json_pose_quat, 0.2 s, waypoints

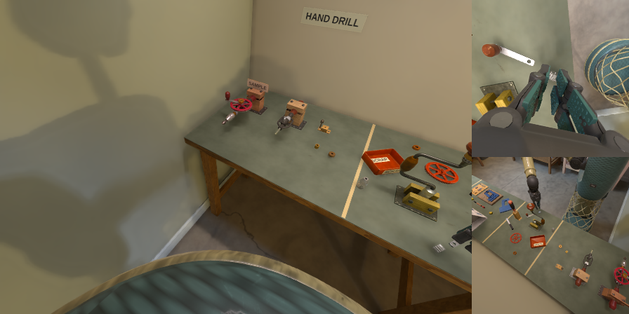R 567 -404 873, 0 0 -100, -83 56 0, 14. Base. Camera 120 35 1389, 60 32 -73, 47 -88 0
{"arm": {"position": [0.567, -0.404, 0.873], "rotation": [0.000, -0.470, 0.883, 0.002], "gripper": 0.014}, "base": [0.000, 0.000, 0.000]}

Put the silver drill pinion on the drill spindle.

{"arm": {"position": [0.574, -0.384, 0.866], "rotation": [-0.002, -0.421, 0.907, 0.002], "gripper": 0.043}}
